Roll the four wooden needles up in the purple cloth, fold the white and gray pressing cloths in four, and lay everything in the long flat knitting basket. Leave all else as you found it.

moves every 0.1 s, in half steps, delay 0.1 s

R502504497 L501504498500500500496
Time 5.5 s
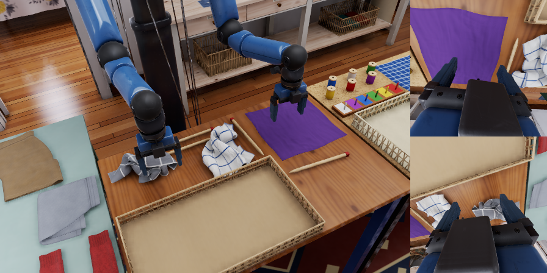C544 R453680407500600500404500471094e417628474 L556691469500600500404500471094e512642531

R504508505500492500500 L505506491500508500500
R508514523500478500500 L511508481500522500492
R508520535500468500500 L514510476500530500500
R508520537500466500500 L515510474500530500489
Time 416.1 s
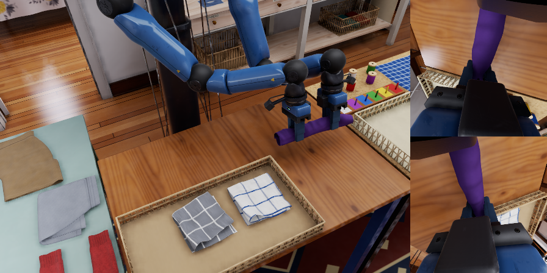C544 R559695444509596475534473410025e482659483 L591695456510596475466527590027e542680521

R473498458497500498500 L471498459
R467498454497500498500 L464498454496500499500
R463498449 L459498451
R458500445497498500500 L456498445496500499500
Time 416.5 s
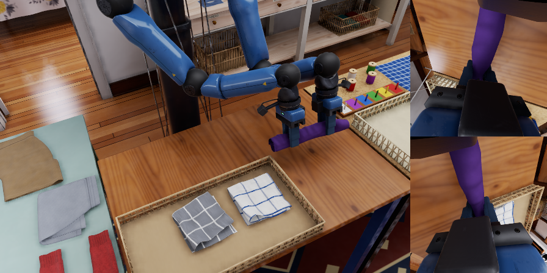C544 R553694436511596473534471411025e477662479 L584694448511595472466530589027e540679518

R458498442496498499500 L454498444496500499500
R456500441497500498500 L452500443497500498500
R455502440497500498500 L452502440497500498500
R456500438497498498500 L452500440496500499500
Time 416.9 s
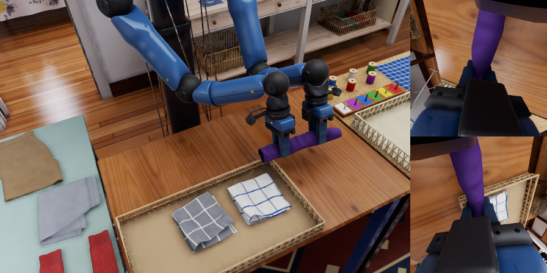C544 R542693423511595471535468412025e471666475 L574694436512595470466532588027e537678513

R457500439496498499500 L454500441
R461502442496500499500 L457502444497500500500
R462502443497500498500 L460502443496500499500
R465504443497500498500 L461504445496500499500
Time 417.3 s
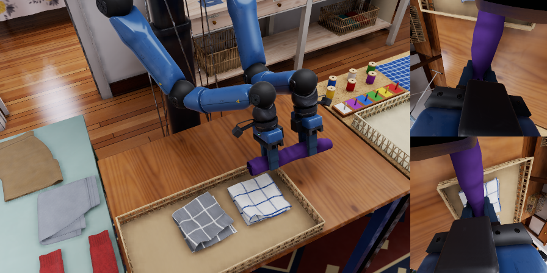C544 R532693411513594468535466413025e466667471 L564693423513594468465535587027e534675506

R465506443497500498500 L462504443496500499500
R465506440497500498500 L461506442
R461506437496500499500 L460506439497500498500
R463506436 L459508438
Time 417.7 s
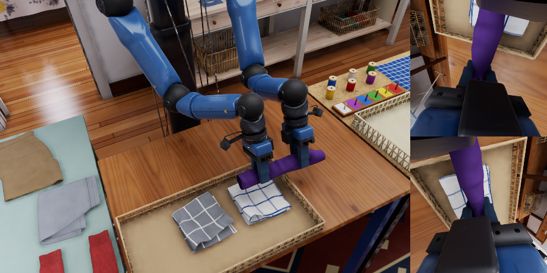C544 R524693398514593466535463414025e461667466 L555693411514593466465537586027e531672499

R463508436497500498500 L460508436496500499500
R464508434497498498500 L461508437496500499500
R465508435497498498500 L463508439
R467508439496500499500 L465510440498500499500
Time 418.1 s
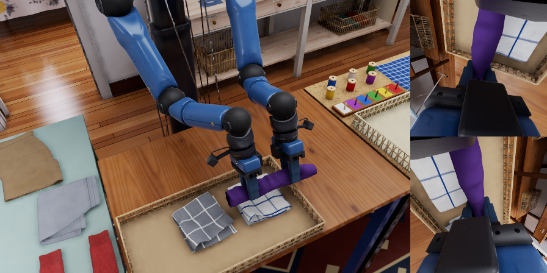C544 R515694385515592464536461415025e458666460 L546694398515592463465540585027e527666491

R471510442496500499500 L468512442497500498500
R476510445497500498500 L474512447496500499500
R481510451497500498500 L478512452496500499500
R486512458496500499500 L486512458
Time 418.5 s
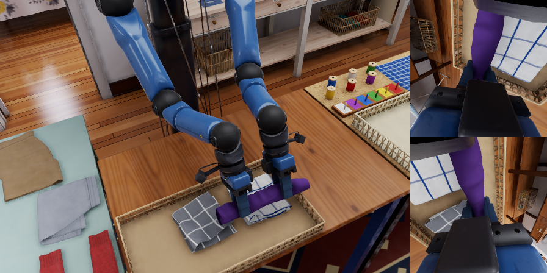C544 R508696373517591462536459417025e455663455 L539696386516591461464542583027e525660484

R493512463 L490512463498500499500
R496514468497500498500 L495514469498500499500
R500516473 L498518472
R500520476 L499522474
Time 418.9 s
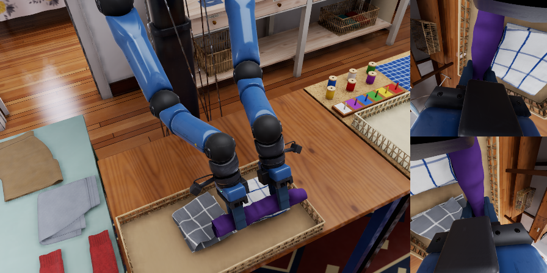C544 R506698366518590460537456418025e455661452 L537698380517590460464544582027e524655479

R502522477 L500524476498500499500
R502526480 L502528477
R504528481498502499500 L501528478
R505530484 L501530481500502500500
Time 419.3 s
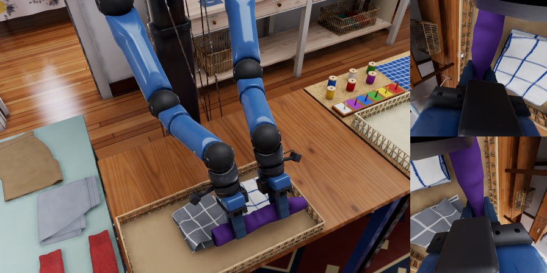C544 R506702362518590460536456418025e455659450 L537702375518589459464545582027e524652476

R503528485498500499500 L503530482
R504518491 L502522487
L501512491498500499500
L502506494
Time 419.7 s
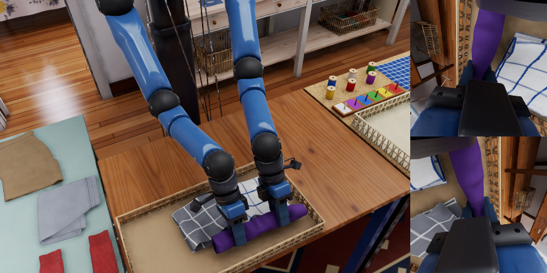C544 R506707360518590459536455418025e455659450 L537707374518589458465545582027e524650475

hold
hold
R504506495
L501508491
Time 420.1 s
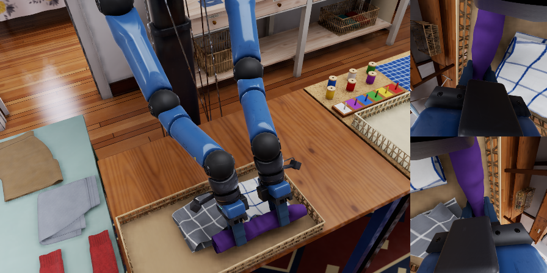C544 R506707360518589459536455418025e455659450 L537707374518589458465546582027e524650475

R504514491 L502516487502500501500
R507522487502500501500 L503524485
R507524487 L505524484502500501500
R505522489 L503524485
